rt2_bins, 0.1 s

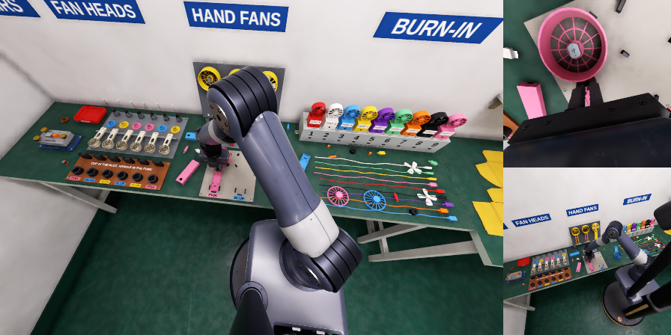R 394 355 30, 0 0 -100, -1 -100 0, 11. Base. Camera 7 163 743, 49 6 -87, 11 -99 0

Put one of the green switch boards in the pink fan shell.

0 128 128 128 128 128 128 194 128 128 128
